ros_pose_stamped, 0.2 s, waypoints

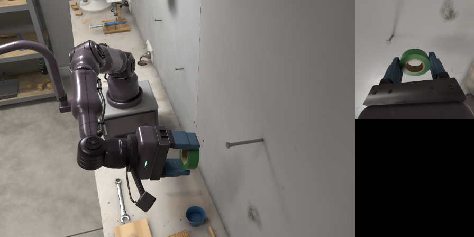R 540 62 421, 6 97 -25, 0 -25 -97, 61. Camera 972 -75 909, -73 20 -66, 27 96 -1
pose: {position: {x: 0.5401, y: 0.0619, z: 0.4212}, orientation: {x: -0.791, y: 0.019, z: -0.024, w: 0.612}}
gripper: {position: 0.0605}

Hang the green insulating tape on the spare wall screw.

pose: {position: {x: 0.5708, y: 0.0600, z: 0.4520}, orientation: {x: -0.755, y: 0.066, z: -0.043, w: 0.651}}
gripper: {position: 0.0505}
